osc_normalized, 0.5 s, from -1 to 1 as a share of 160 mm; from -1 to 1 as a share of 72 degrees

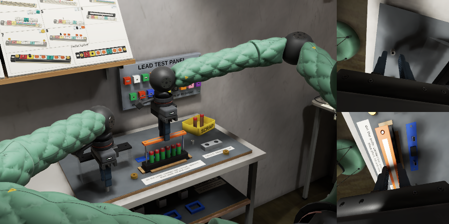R 748 -20 129, 0 0 -100, 98 -18 0, 21. L 747 224 56, 0 0 -100, 98 -18 0, 27. Camera -71 626 656, 72 -58 -39, -64 -77 -3

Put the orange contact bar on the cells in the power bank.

[0.001, -0.004, -0.074, 0.000, 0.000, 0.000, 0.69, 0.000, 0.000, 0.000, 0.000, 0.000, 0.000, 0.50]
